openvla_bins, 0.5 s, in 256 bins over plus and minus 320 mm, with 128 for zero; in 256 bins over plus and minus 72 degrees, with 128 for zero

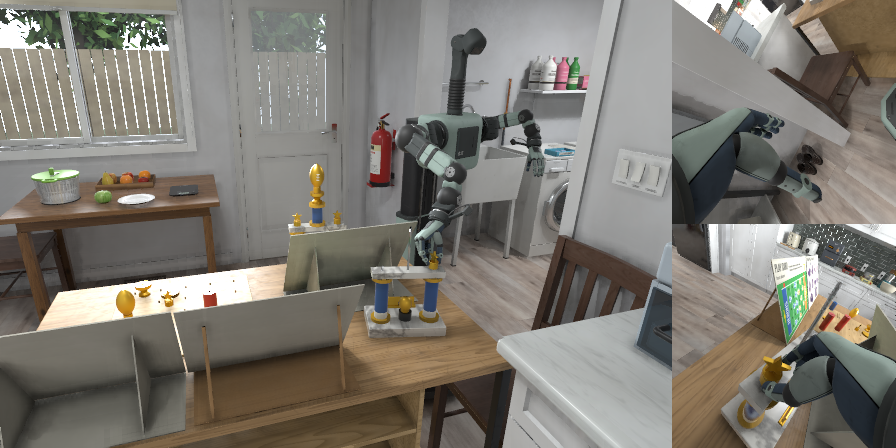R 269 104 1220, 13 98 -12, -95 10 -29, 12, tips 14 21 104, 13 53 105, 6 38 55, -8 36 49. L 908 -241 2011, 0 94 35, 2 -35 94, 81, tips 13 10 103, 18 -89 104, 3 -90 105, -11 -90 102. Base. Camera 1507, 1 -94 -34

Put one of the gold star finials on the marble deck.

129 128 128 128 152 137 0 128 124 129 128 131 129 128 128 128 128 128 128 128 128 128 128 128 128 255 128 128 128 128 128 128 128 128 128 128 128 128 128 128 128
